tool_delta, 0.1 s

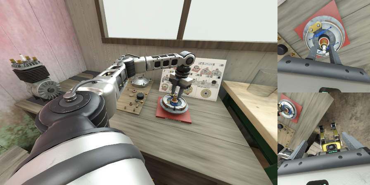R 246 -41 85, 0 100 0, 51 0 -86, 110. L 224 327 454, 0 100 0, 53 0 -85, 35. Base. Head 60 35. Camera 447, 0 57 82, 100 0 0

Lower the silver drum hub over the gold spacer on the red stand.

R500500500 L499485473500497510526 E499500
